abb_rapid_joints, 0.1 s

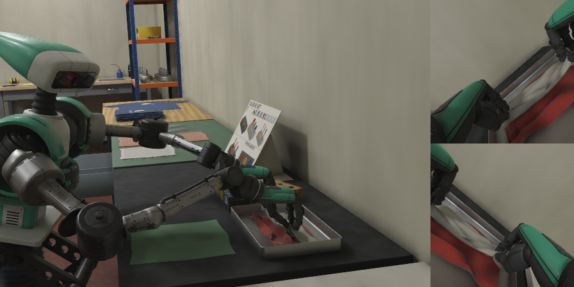R joints 65 38 -49 87 37 -48 26, 717 -156 61, 35 10 -93, 90 25 37, 0, tips 16 38 123, 22 51 126, 5 51 125, -13 47 122, -28 49 110. L joints 92 27 -88 89 24 -65 78, 688 36 61, 36 0 -93, -93 0 -36, 0, tips 15 -33 124, 22 -46 124, 4 -47 126, -13 -47 121, -27 -49 109. Torso joints 171. Base. Camera 499 -1446 526, 3 98 -19, 100 -4 -5
T_ROB_R: MoveAbsJ [65.5,37.5,-49.0,86.5,37.3,-47.6,25.9], vmax, fine, tool0;
T_ROB_R: g_MoveTo 0.0;
T_ROB_R: Set_thumb [16.0,37.8,123.0];
T_ROB_R: Set_index [21.5,50.6,125.8];
T_ROB_R: Set_middle [4.6,51.5,124.9];
T_ROB_R: Set_ring [-12.9,47.3,121.6];
T_ROB_R: Set_little [-28.1,48.5,109.5];
T_ROB_L: MoveAbsJ [91.7,26.8,-88.4,88.9,23.9,-64.8,77.9], vmax, fine, tool0;
T_ROB_L: g_MoveTo 0.0;
T_ROB_L: Set_thumb [14.7,-33.4,123.7];
T_ROB_L: Set_index [21.5,-46.3,124.3];
T_ROB_L: Set_middle [4.1,-47.3,125.5];
T_ROB_L: Set_ring [-12.6,-47.3,121.2];
T_ROB_L: Set_little [-27.1,-48.7,108.7];
Set_torso [170.9];
Set_base [0.0,0.0,0.0];

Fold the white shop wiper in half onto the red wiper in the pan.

T_ROB_R: MoveAbsJ [64.0,39.4,-49.5,89.7,38.8,-51.6,26.4], vmax, fine, tool0;
T_ROB_R: Set_thumb [20.1,72.9,103.8];
T_ROB_R: Set_index [17.8,26.0,113.5];
T_ROB_R: Set_middle [5.0,40.6,118.9];
T_ROB_R: Set_ring [-12.8,47.1,121.5];
T_ROB_R: Set_little [-28.0,48.5,109.5];
T_ROB_L: MoveAbsJ [90.7,27.2,-88.4,91.3,27.2,-67.4,77.2], vmax, fine, tool0;
T_ROB_L: Set_thumb [20.4,-72.3,103.6];
T_ROB_L: Set_index [17.6,-26.0,113.4];
T_ROB_L: Set_middle [5.4,-36.0,119.3];
T_ROB_L: Set_ring [-12.6,-47.7,121.2];
Set_base [-0.2,0.1,0.0];
